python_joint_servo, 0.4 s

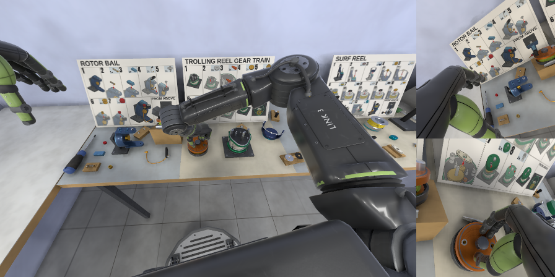R joints 101 11 -111 100 73 -97 137, 470 -54 48, -2 1 -100, 66 -75 -1, 31, tips 14 23 124, 24 70 125, 6 70 125, -10 41 59, -22 41 54. L joints 106 59 -59 114 86 -106 52, 417 262 328, 0 0 -100, -100 0 0, 96, tips 15 12 123, 21 -106 124, 4 -106 125, -13 -107 122, -28 -104 102. Torso joints 329. Base. Camera 99 -15 495, 64 -15 -76, -22 -98 0
right.servo_j([1.770, 0.197, -1.929, 1.750, 1.280, -1.690, 2.395])
right.gripper.move(0.031)
right.move_thumb(0.014, 0.023, 0.124)
right.move_index(0.024, 0.070, 0.125)
right.move_middle(0.006, 0.070, 0.125)
right.move_ring(-0.010, 0.041, 0.059)
right.move_little(-0.022, 0.041, 0.054)
left.servo_j([1.855, 1.035, -1.025, 1.998, 1.497, -1.857, 0.903])
left.gripper.move(0.096)
left.move_thumb(0.015, 0.012, 0.123)
left.move_index(0.021, -0.106, 0.124)
left.move_middle(0.004, -0.106, 0.125)
left.move_ring(-0.013, -0.107, 0.122)
left.move_little(-0.028, -0.104, 0.102)
torso.move(0.329)
base.move(0.000, 0.000, 0.000)

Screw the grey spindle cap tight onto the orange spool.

right.servo_j([1.833, 0.470, -2.009, 2.019, 0.972, -1.180, 1.697])
right.gripper.move(0.033)
right.move_thumb(0.014, 0.023, 0.125)
right.move_index(0.024, 0.071, 0.126)
right.move_ring(-0.010, 0.040, 0.065)
right.move_little(-0.022, 0.040, 0.057)
left.servo_j([1.853, 1.036, -1.026, 1.998, 1.496, -1.854, 0.902])
